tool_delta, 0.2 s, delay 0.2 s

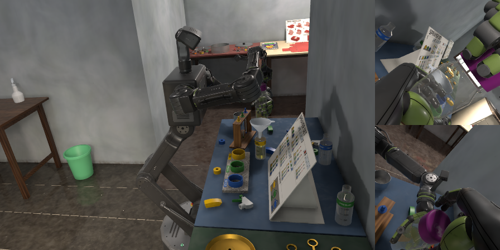R 321 523 1549, 0 100 1, 51 -1 86, 81, tips 16 -1 124, 24 95 126, 6 95 125, -10 40 66, -22 39 60. L 297 622 1516, -79 3 -61, -61 -3 79, 25, tips 14 -13 123, 23 -60 127, 5 -46 123, -13 -55 121, -29 -71 109. Base. Camera 1642, -5 41 91, 99 11 0

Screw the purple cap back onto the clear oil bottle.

R500499500500500500474t500514500i500488500m500487500r500500500l500500500 L500500500500500500485t503463492i496531487m500503499r500501500l499502500 B500500500
